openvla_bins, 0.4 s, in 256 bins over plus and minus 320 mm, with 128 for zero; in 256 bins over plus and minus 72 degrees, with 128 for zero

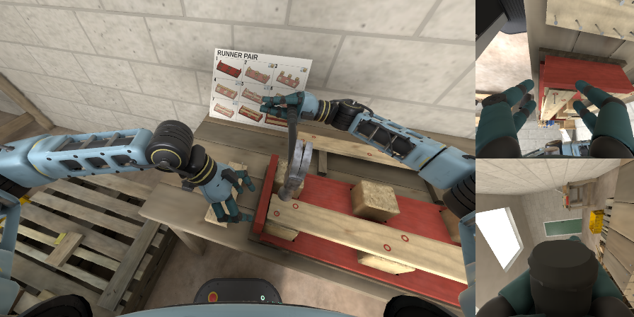R 94 -168 508, -97 -21 8, -9 71 70, 0, tips 19 21 128, 19 31 141, -19 18 141, -19 -13 140. L 14 107 418, 57 58 59, 14 -77 62, 60, tips 18 38 131, 19 -38 131, -19 -38 131, -19 38 131. Base. Head 0 50. Camera 514, 0 -63 -77

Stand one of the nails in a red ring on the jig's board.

126 148 154 149 134 125 0 128 128 128 128 126 127 128 128 128 128 128 128 128 128 128 128 128 128 137 128 128 128 128 128 128 128 128 128 128 128 128 128 128 128 128 128
